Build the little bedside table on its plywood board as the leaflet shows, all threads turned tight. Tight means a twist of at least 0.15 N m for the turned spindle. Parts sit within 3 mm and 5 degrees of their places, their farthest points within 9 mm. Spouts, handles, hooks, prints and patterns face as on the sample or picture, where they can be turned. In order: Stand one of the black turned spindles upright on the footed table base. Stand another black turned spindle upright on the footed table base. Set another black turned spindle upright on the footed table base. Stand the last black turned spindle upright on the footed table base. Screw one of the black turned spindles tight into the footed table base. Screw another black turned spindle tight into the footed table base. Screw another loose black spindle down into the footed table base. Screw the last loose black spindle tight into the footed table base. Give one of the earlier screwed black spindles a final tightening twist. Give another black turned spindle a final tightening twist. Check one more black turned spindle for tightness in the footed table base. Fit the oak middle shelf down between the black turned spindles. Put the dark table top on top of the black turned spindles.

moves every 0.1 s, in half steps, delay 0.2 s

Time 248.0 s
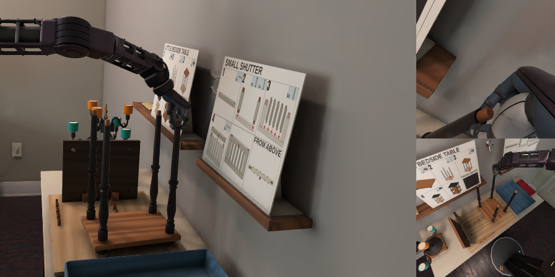C513 R481575595500600499599501513005t512527604i513552605m505537555r492534549l482533544e415513544

R497498503500568500500t501506499i500496499
R498498501500530500500t501500500i500502500
R498498501500480500500t501498500i500503500
R496498501500438500500t502496500i500505500
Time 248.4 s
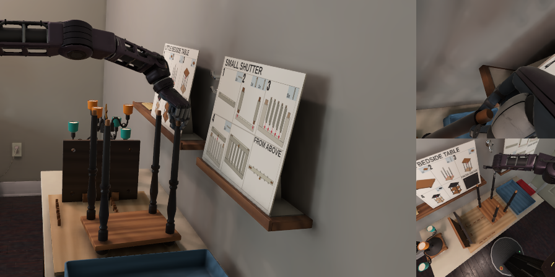C513 R482575596500600500590500457006t511525605i513552605m505537553r492534548l482534544e412516559

R496498499502414501500t502495499i500507500m500500502r500500503l500500501
R496498499501406502500i500505500m500500505l499500503
R496498501500406500500t501498500i500502500m500500506l500499504
R495498503500404500500m500500505r500500504
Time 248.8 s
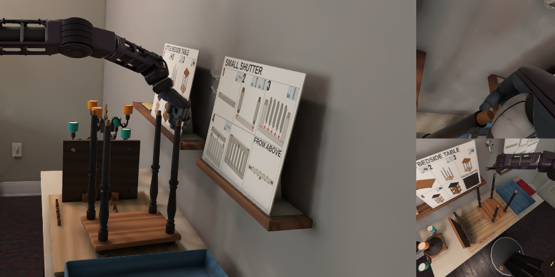C513 R482575596500600499599500486013t512521605i513557605m505537554r492534548l482534544e414513550

R495498503502404501500m500500504
R498498501502406501500t500504500i500497500m500500503r499500504l500500503
R498500499500406500500t500505500i500496500
R498500499500406500500t500505500i500496500
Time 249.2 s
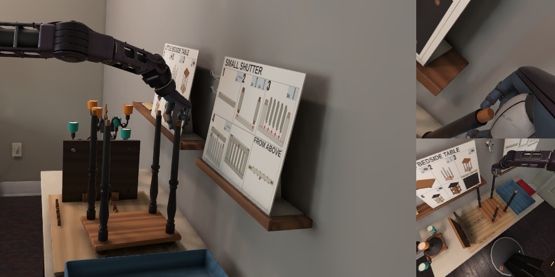C513 R481574596500600499588501548016t513519605i513559605m505537560r492534553l482533548e415517538

R496500501501432498500t500504500i500496500
Rt500504500i500496500
Rt500504500i500501500
R496498499500500500500t500501500i500499500
